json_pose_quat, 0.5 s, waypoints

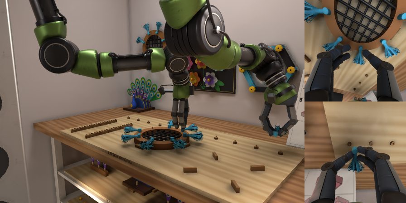R 612 -299 822, -1 3 -100, -9 100 3, 6, tips 0 -12 145, 12 12 147, -12 11 147. L 478 -30 830, -2 -1 -100, 94 34 -2, 29, tips 0 27 148, 12 -19 147, -12 -19 147. Base. Camera -181 -543 1048, 70 70 -17, 70 -71 -2
{"right": {"position": [0.612, -0.299, 0.822], "rotation": [0.003, 0.043, -0.999, -0.016], "gripper": 0.006, "thumb": [0.000, -0.012, 0.145], "index": [0.012, 0.012, 0.147], "middle": [-0.012, 0.011, 0.147]}, "left": {"position": [0.478, -0.030, 0.830], "rotation": [0.006, -0.575, -0.818, 0.009], "gripper": 0.029, "thumb": [0.000, 0.027, 0.148], "index": [0.012, -0.019, 0.147], "middle": [-0.012, -0.019, 0.147]}, "base": [0.000, 0.000, 0.000]}

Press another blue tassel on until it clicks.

{"right": {"position": [0.578, -0.158, 0.826], "rotation": [0.004, 0.213, -0.977, -0.018], "gripper": 0.000, "thumb": [0.000, -0.003, 0.142], "index": [0.012, 0.003, 0.143], "middle": [-0.012, 0.003, 0.144]}, "left": {"position": [0.457, 0.090, 0.873], "rotation": [0.013, -0.547, -0.837, 0.023], "gripper": 0.023, "thumb": [0.000, 0.021, 0.145]}, "base": [0.000, 0.000, 0.001]}
